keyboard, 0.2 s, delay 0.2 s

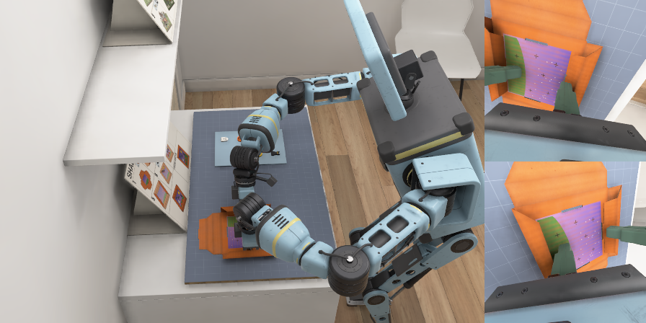R -16 1252 1024, 2 90 -43, 6 -43 -90, 0. L -9 1240 916, -2 99 17, 6 17 -98, 0. Base. Camera 1279, -2 70 72, 100 2 0

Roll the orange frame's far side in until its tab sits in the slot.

L> f1 w2
